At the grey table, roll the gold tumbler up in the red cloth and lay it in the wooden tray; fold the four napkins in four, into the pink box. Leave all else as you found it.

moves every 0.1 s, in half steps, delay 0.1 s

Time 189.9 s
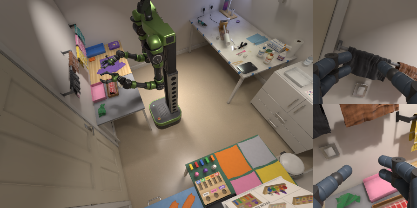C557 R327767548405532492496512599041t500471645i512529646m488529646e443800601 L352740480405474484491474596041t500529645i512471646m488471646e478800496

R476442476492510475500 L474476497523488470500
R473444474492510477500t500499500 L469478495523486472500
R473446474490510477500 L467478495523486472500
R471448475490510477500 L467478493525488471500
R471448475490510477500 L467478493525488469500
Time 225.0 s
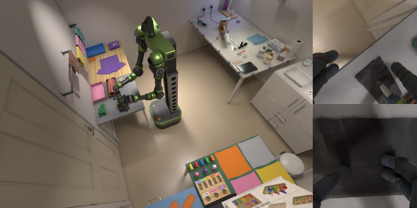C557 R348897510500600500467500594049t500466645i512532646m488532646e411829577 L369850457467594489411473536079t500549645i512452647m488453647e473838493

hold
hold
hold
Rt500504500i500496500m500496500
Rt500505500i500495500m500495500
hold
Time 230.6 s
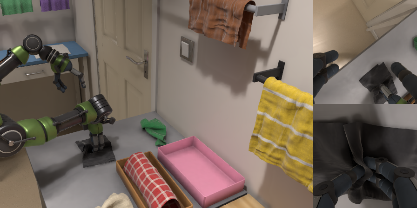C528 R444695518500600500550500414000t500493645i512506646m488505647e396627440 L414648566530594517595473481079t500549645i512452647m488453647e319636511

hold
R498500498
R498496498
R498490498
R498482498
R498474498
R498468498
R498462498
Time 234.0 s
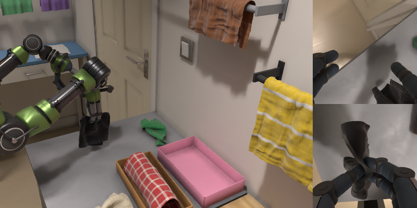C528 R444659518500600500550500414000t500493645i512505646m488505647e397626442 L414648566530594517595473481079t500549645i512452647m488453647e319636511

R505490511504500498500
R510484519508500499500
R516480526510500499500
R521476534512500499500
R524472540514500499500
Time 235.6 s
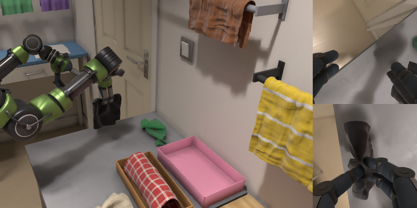C528 R454648536501598520551517415000t500493645i512506646m488505647e405620449 L414648566530594517595473481079t500549645i512452647m488453647e319636511

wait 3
B500499500
B504492500
B511480500
B518466500
B523455501
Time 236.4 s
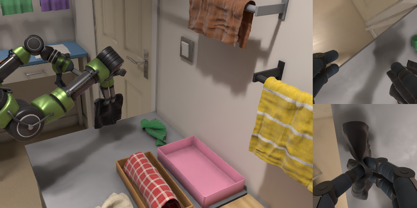C528 R458648534501598520551516415000t500493645i512505646m488505647e409620447 L418648564530594517594473482079t500549645i512452647m488452647e322636509

R509502491 B526450501
B525451500
B522459500
B516470500
B508485500
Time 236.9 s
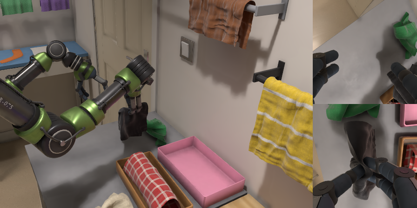C528 R483649517500598520551518416000t500493645i512506646m488505647e432620433 L444648548529594518595474481079t500549645i512452647m488452647e345636494

B506496500
B513500500
B526499500
B538497500
B545495500
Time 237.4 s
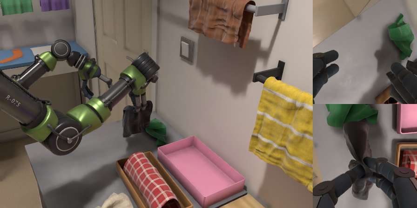C528 R489647520502598520551516416000t500493645i512505646m488505647e440620433 L449647551531594517594473482079t500549645i512452647m488452647e354636494

B545495500
B539496500
B528497500
B515498500
hold
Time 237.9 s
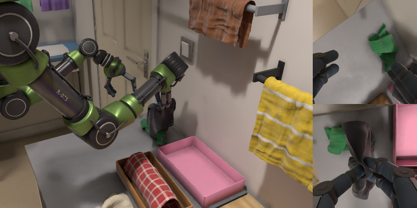C528 R510649529500598520551517415000t500493645i512506646m488505647e459620442 L470649559529594517595474482079t500549645i512452647m488452647e373636503

hold
hold
hold
hold
hold
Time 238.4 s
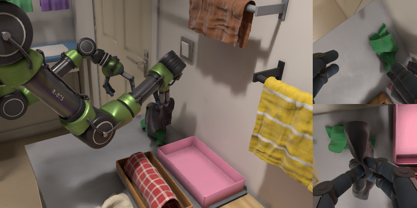C528 R509648529501598520551517416000t500493645i512506646m488505647e460620442 L469648559530594517595473482079t500549645i512452647m488452647e374636503

hold
hold
hold
hold
hold
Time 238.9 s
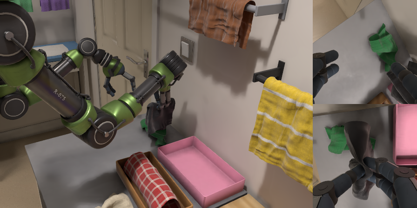C528 R509648529501598520551517415000t500493645i512506646m488505647e460620442 L469648559530594517595473482079t500549645i512452647m488452647e374636503

hold
R498504498 L498504498
R498518498e502518500 L498518498e502518500
R496536498e502536500 L498536498e502536500
R498550498e502550502 L498550498e502550502
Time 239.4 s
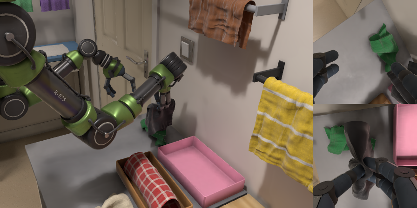C528 R509650529501598520551517415000t500493645i512506646m488505647e460621442 L469650559530594517595473481079t500549645i512452647m488452647e374636503

R500554498e502552500 L500554498e502552500
R500548498e502550502 L500548498e502552502
R498534498e504540502 L498534498e504542502
R498514498
hold
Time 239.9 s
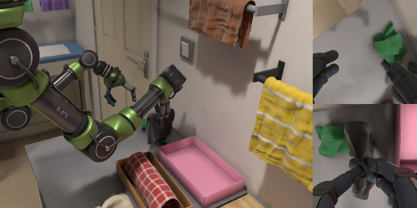C528 R509661529501598520551517415000t500493645i512506646m488505647e460632442 L469661559530594517595473482079t500549645i512452647m488452647e374647503

hold
hold
hold
hold
hold
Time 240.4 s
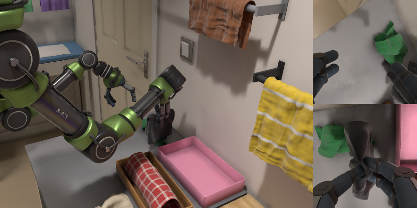C528 R509661529501598520551517415000t500493645i512506646m488505647e460633442 L469661559530594517595473482079t500549645i512452647m488452647e374648503

hold
R502498498
R506500497502500500500
R514502495504500502500
R519504492
R525504490506502503500
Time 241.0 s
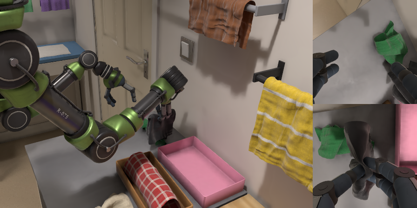C528 R511661529500598521551518416000t500493645i512506646m488505647e461632442 L469661559530594517595473482079t500549645i512452647m488452647e374648503

R529504489506502505500
R534508483508502505500
R536510479508500505500
R537512473510500505500
R533512469512500505500
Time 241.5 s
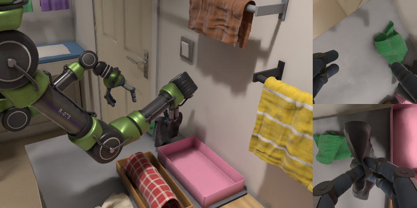C528 R518663526497597526549524416000t500493645i512506646m488505647e465631440 L469661559530594517595473482079t500549645i512452647m488452647e374648503

R531514465511500507500
R528516462509500507500
R526516462510500505500
R524516462510500505500
R524516462510500505500
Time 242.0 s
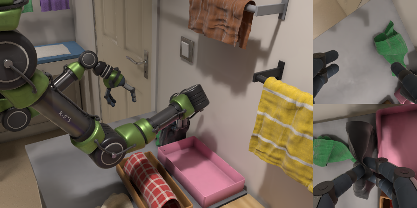C528 R525666518492594533548533419000t500493645i512506646m488505647e468632436 L469661559530594517595473482079t500549645i512452647m488452647e374648503

R524516462508500505500
R522518462508500505500
R522520462506500503500
R520520462506500503500
R520522462506500503500
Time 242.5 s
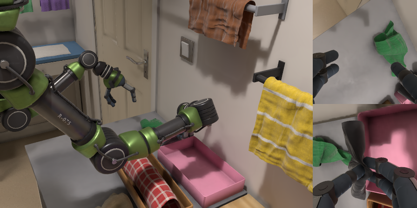C528 R530671510489591539547539421000t500493645i512506646m488505647e470632431 L469661559530594517595473482079t500549645i512452647m488452647e374648503

R517522463506500503500
R519524464506500503500
R517526465504500502500
R517528465504500502500
R515530467504500502500
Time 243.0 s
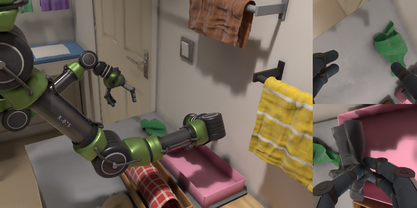C528 R534676503487590543546544422000t500493645i512506646m488505647e472632427 L469661559530594517595473482079t500549645i512452647m488452647e374648503

R515530469506500503500
R515532471
R515534473504500502500
R512532475
R510530479
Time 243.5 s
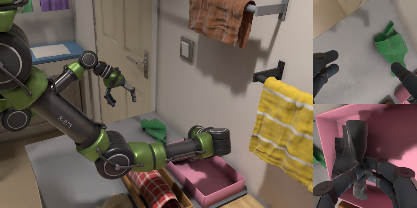C528 R538684496485588546545547424000t500493645i512506646m488505647e474631425 L469661559530594517595473481079t500549645i512452647m488452647e374648503

R508524483
R505520486
R503514490
R501510492
R500506496
